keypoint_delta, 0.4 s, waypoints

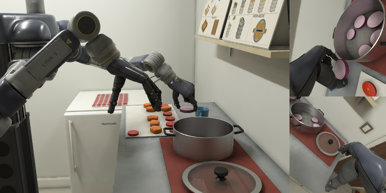R -34 219 738, 0 100 0, 98 0 22, 96, tips 15 -12 123, 21 106 124, 4 106 125, -13 107 122, -28 104 102. L 167 355 1174, 22 91 36, -84 0 53, 39, tips 15 -9 125, 15 -83 126, 6 -44 67, -10 -41 60, -21 -40 54. Base. Camera 490, -1 25 97, 100 2 0

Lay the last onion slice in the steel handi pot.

R500500500500500499500500499t500500500 L573511419514501492489500508t500495500i500504500m500500500r500500500l500500500 B500500500
